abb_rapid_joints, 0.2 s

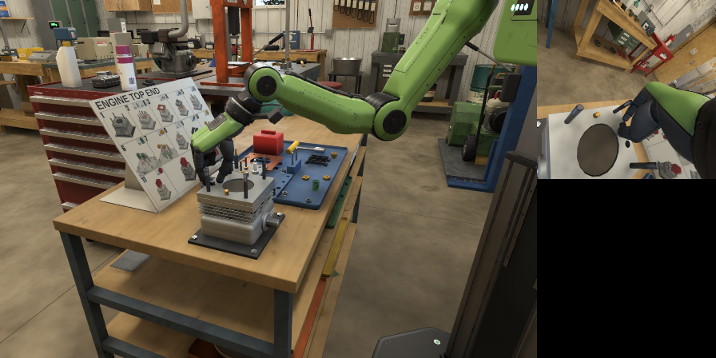R joints 27 2 86 -74 -12, 636 -178 948, 5 -15 -99, 99 16 3, 6, tips 15 32 124, 16 60 126, 6 45 65, -10 42 57. Torso joints 801. Base. Camera 669 476 1240, -21 -89 -42, -97 23 -1
MoveAbsJ [27.4,1.5,85.7,-73.7,-12.2], vmax, fine, tool0;
g_MoveTo 5.7;
Set_thumb [15.5,31.9,124.3];
Set_index [15.7,60.3,125.9];
Set_middle [6.4,44.9,64.9];
Set_ring [-9.9,42.1,57.5];
Set_torso [800.6];
Set_base [0.0,0.0,0.0];

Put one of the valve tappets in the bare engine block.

g_MoveTo 12.5;
Set_thumb [15.5,27.4,124.4];
Set_index [14.9,64.9,125.9];
Set_middle [6.4,43.9,71.9];
Set_ring [-9.9,41.1,62.5];
